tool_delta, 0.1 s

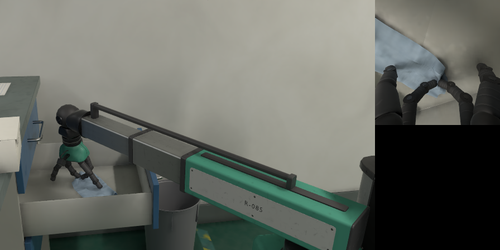R -346 742 1299, 3 99 14, -97 0 25, 126, tips 19 -88 140, 18 84 142, -18 8 144, -18 -8 144. Camera 1180, 1 38 93, 100 -4 0

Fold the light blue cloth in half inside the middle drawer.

R499497496500488500499t500500500i500500500m500490496r500511496
